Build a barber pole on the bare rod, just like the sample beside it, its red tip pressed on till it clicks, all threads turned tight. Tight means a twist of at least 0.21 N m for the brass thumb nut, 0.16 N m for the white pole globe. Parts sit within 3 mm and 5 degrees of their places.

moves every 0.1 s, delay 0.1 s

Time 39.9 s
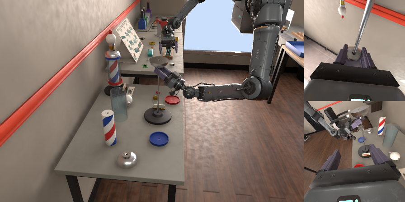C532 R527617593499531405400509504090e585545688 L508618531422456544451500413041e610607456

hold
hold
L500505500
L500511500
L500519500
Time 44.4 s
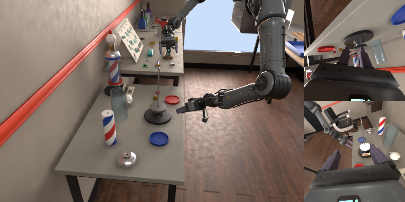C532 R527617593499531405400509504090e585545688 L543677517433562541427455449030e613588431

L520472511475525513500
L515473518476525514500
L510475523476525514500
L504479530476526514500
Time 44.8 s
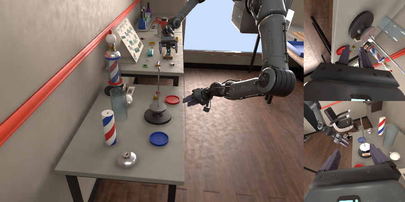C532 R527617593499531405400509504090e585545688 L551665524436565542429430500030e611585428

L498483534476527514500
L493490535476527514500
L489496536476526514500
L486504536477526514500e475518525
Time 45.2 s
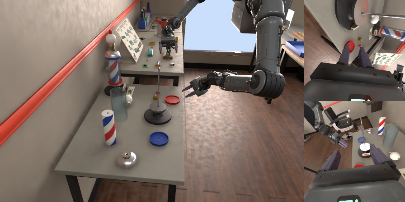C532 R527617592499531405400509504090e585545688 L548660539440567543456427552030e605592436

L484510535478527514500
L482516531478528514500
L482521529478527514500
L482523526479527514500
